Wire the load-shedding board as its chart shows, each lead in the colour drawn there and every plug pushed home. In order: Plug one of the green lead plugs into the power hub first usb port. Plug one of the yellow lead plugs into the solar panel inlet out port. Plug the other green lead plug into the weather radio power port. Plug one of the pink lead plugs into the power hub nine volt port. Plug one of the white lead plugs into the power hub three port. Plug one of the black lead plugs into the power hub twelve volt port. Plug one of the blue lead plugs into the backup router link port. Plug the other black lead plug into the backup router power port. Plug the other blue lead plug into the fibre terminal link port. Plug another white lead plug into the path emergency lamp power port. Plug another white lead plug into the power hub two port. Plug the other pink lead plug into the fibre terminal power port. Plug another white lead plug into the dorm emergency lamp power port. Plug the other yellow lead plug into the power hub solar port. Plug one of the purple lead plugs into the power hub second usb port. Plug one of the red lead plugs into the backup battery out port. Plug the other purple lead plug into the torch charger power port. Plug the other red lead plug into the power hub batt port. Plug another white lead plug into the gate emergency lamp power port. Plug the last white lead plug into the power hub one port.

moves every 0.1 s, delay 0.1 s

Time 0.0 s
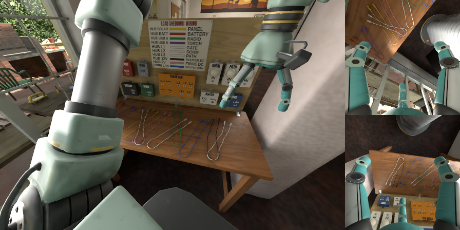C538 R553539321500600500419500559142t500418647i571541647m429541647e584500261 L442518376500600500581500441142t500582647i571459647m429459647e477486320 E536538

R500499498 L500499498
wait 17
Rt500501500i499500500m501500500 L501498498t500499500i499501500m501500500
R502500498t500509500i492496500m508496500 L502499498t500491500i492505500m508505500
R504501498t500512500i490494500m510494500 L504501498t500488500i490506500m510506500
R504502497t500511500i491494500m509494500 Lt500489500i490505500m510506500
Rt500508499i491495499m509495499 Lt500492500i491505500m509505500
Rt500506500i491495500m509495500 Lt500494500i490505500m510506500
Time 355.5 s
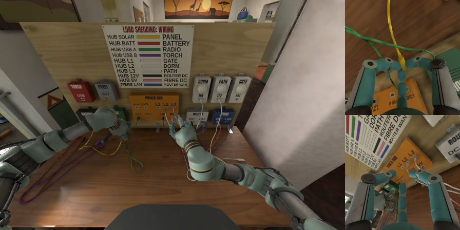C536 R506587358470500595516598506033t500476646i521512646m479512647e590611295 L429625375500588547400497505009t500515633i508493631m491492631e383578294 E500536

hold
hold
L501488500504500500500
L501476501508500500500
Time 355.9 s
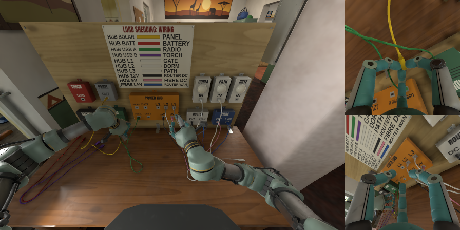C536 R506587358470500595516598505033t500476646i521512646m479512647e590611295 L429624375500588548400497505009t500515633i508493631m491492631e383578294 E500536

L501462502513500500500
L501455502516500500500
L500452502518500500500
L501452503518500500500
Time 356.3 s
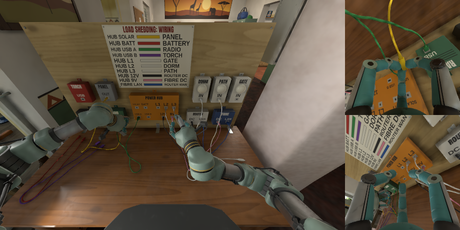C536 R506587358470500595516598506033t500476646i521512646m479512647e590611295 L429611377500578562400497504009t500515633i508493631m491492631e380575291 E500536

L501457503516499500500
L501465502512500500500
L501478501508500500500
hold
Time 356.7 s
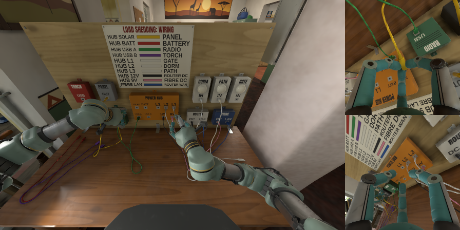C536 R506587358470500595516598506033t500476646i521512646m479512647e590611296 L429598378500568574400496503009t500515633i508493631m491492631e377572289 E500536

hold
hold
hold
L501495494
L501492489499499500500
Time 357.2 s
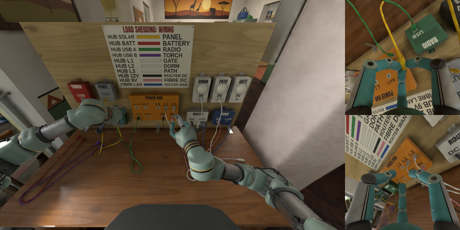C536 R506587358470500595516598505033t500476646i521512646m479512647e590611295 L429597378500567575400496503009t500515633i508493631m491492631e377572289 E500536

L501491484495496499500
R499498498 L503494480489491497500
R493498494499499503500 L509498478482486494500
R484497489497497506500 L518501476477482492500
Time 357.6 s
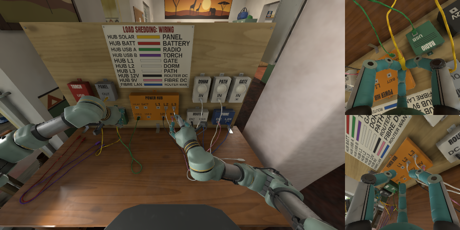C536 R506587357469500595516599505033t500476646i521512646m479512647e589612296 L429596372496574567400500495009t500515633i508493631m491492631e378568291 E500536

R473497482495496511500 L531500478473479491500i496505496m505505497
R463496476494494514500 L544499481472478491500t500493496i495505495m505505496
R455496472494494517500 L554497484471478491500t500492495i494506494m506506495
R451498471493493518500 L560496486471478491500
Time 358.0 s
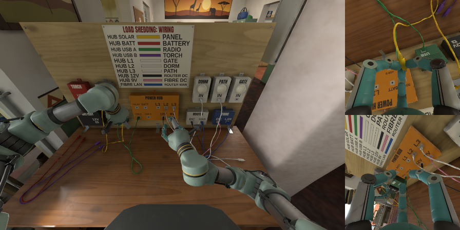C536 R496587352465501594503600500033t500476646i521512646m479512647e582616295 L440597365493590542404505473009t500515633i508493631m491492631e386561300 E500536

R452504474494494516500 L560496488473479491500
R457511481496495512500 L557496489475480492500t500493496i496505496m504505497
R467516489498497507500e476510493 L547497491480484493500i495505495m505506496
R477516495e487505497 L536497493485488495500t500492496m506506496
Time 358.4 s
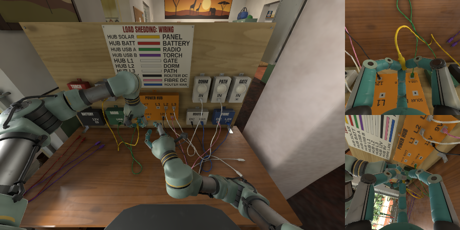C536 R478590343458500591485599493033t500476646i521512646m479512647e563624292 L461597360496600508415501447009t500515633i508493631m491493631e408547314 E500536

R488511498e495501499 L521498495491493496500
Re499500500 Lt500494497i497504497m503504498
hold
L501499499
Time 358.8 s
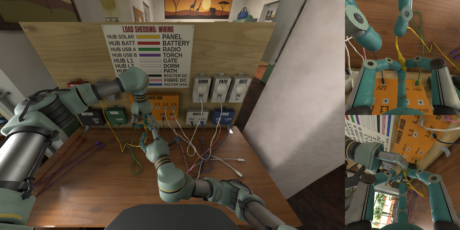C536 R475593343458500591484599493033t500476646i521512646m479512647e562625291 L466597359499600499419499442009t500515633i508493631m491492631e412546316 E500536

hold
hold
hold
R496503503501502501500t500505500i496497500m505497500
R490506507502503501500
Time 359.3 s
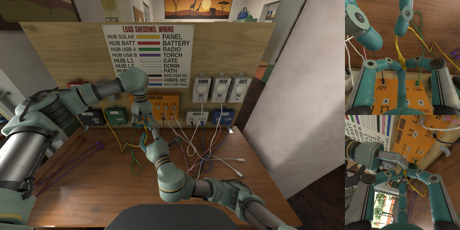C536 R475593343458500591484599493033t500476646i521512646m479512647e562625291 L466597359500600499419499442009t500515633i508493631m491492631e412546316 E500536

R486508511502503502500t500505500
R486506514502503501500t500501500i499499500
R489503515t500505498i494497497m506496497
R492500513t500502500i498499500m502499500
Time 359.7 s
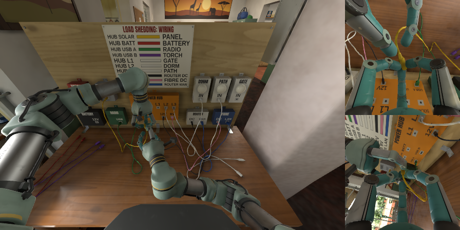C536 R471595348461497592483598496023t500481646i517510646m484509647e558625291 L466597359500600499419499442009t500515633i508493631m491492631e412546316 E500536

R496499508t500505498i494497497m506496497
Rt500509496i489493494m512493494
Rt500501500i499499500m502499500
R501498499t500503499i496498499m504498498
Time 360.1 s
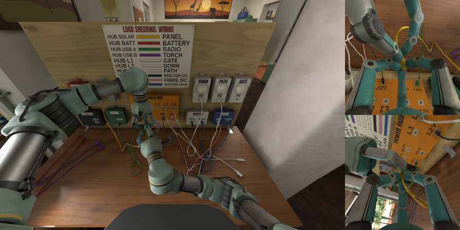C536 R469596351462497592483598496004t500489643i509505642m493504643e556624292 L466597359500600499419499442009t500515633i508493631m491492631e412546316 E500536

Rt500498503i503502504m494504504
Rt500500502i501501503
Rt500500502i501500503
Rt500503499i495497498m506497498
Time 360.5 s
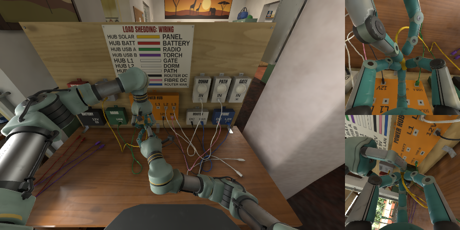C536 R469596351462497592483598496010t500487646i511506646m488507646e556624292 L466597359500600500419499442009t500515633i508493631m491492631e412546316 E500536

Rt500501500i499499500m502499500
Rt500504498i494497497m506496497
R500499501t500509496i488493493m510494494
R499499503t500507496i491495494m508495495
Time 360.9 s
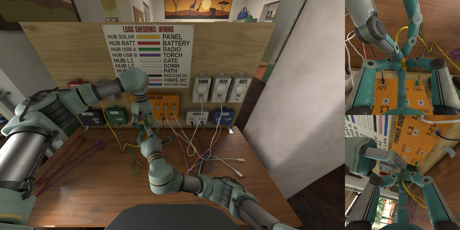C536 R469596351462497592483598496004t500490645i508505645m492505645e556624292 L466597359500600499419499442009t500515633i508493631m491492631e412546316 E500536

R499498503t500506497i492496495m506497496
Rt500507497i490494494m508496495 Lt500494496i497505496m503506497
Rt500509496i488493493m510494494 Lt500493496i496505496m504506496
R500499501t500510495i486492492m512493493 Lt500492495i495506495m505507495
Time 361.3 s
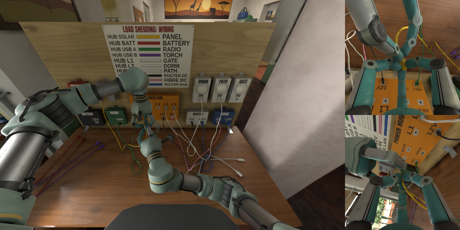C536 R468596351462497592483598496002t500491645i507504645m493504644e556624293 L466597360499600500419499442009t500515633i508493631m490492632e412546316 E500536

Rt500511494i485491490m514492491 Lm506507495
Rt500513493i483490488m515491490
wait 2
Lt500496498i498503498m503503498
Lt500499500i499500500m501500500
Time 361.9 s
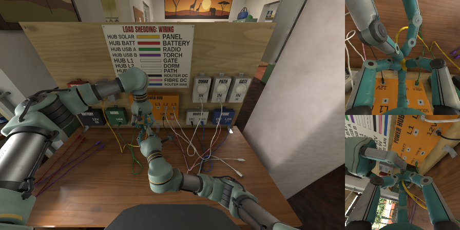C536 R468596352462497592483598496001t500491645i507504645m493504644e556624293 L466597360499600500419499442009t500515633i507493631m490493631e412546316 E500536

Lt500502500i501499500m499499500
Lt500503500i503499500m498499500
Lt500504499i504498500m497499499
Lt500506500i508497501m494498500
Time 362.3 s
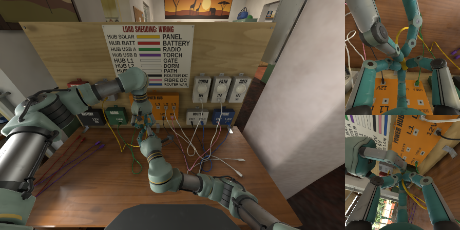C536 R468596352462497592483598496001t500491645i507504645m493504644e556624293 L466597359500600499419499442013t500517634i508492631m489491632e412546316 E500536

R501498499 Lt500505499i508497501m493498500
Lt500501500m495499501
hold
hold
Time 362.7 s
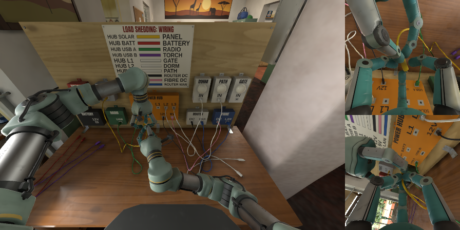C536 R468596352462497592483598496001t500491645i507504645m493504644e556623293 L466597359500600499419499442026t500522633i517489632m482489632e412546316 E500536

Li501500500
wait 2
L500493504
L500486510
L501472513500501500500
L501462511500505501500
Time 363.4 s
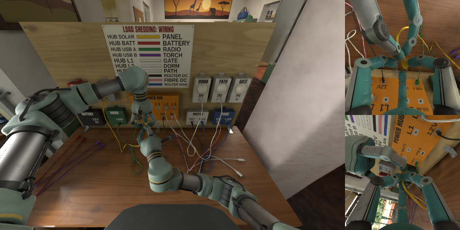C536 R468596352462497592483598496001t500491645i507504645m493504644e556624293 L466594362500600499419499442026t500521633i518489632m482489632e414544316 E500536

L499464505500515500500
L496475498500526500500
L493487494500534500500
L491495492500537500500
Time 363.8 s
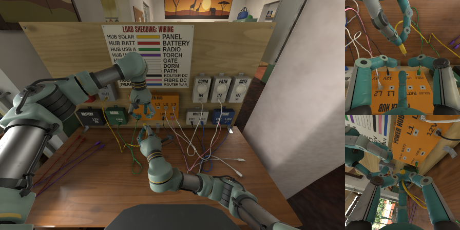C536 R468596352462497592483598496001t500491645i507504645m493504644e555624293 L466584364499600499411499454026t500521633i518489632m482489632e416539316 E500536

L491499491500538500500e491517499
L491500491500538500500e493517500
L492500490500538500500
L491500490500538500500e493510499
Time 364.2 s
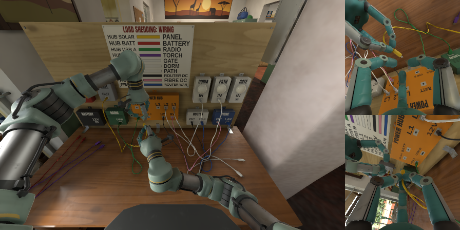C536 R468596352462497592483598496001t500491645i507504645m493504644e556624293 L462584361499600500400499503026t500521633i518489632m482489632e412544315 E500536

L492500491500538500500e491507497
L492499491500538500500e492503497
L491500491500538500500e490505496
L492500491500537500500e491503496
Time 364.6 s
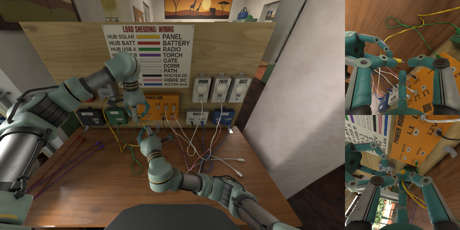C536 R468595352462497592483598496001t500491645i507504645m493504644e556624293 L459584358500600500412500547026t500521633i518489632m482489632e408546314 E500536

L492500491500536500500e491502496
L493500491500533500500e492499496
L494499493500527500500
L496499494500520500500
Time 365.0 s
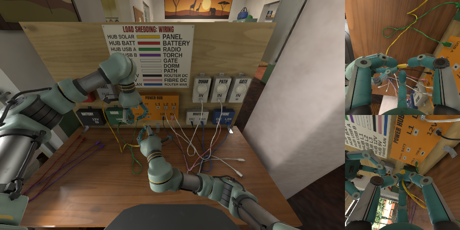C536 R468596352462497592483598496001t500491645i507504645m493504644e556624293 L456584356500600500435500576026t500521633i518489632m482489632e405546312 E500536

L498499496500512500500
hold
hold
hold
